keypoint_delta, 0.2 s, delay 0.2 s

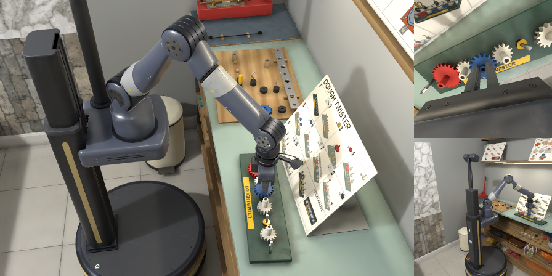R 152 1081 864, 1 100 0, -11 0 -99, 15. Base. Camera 1162, -1 71 70, 100 2 0

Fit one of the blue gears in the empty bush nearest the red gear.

R499510501500499494501499504 B500500500
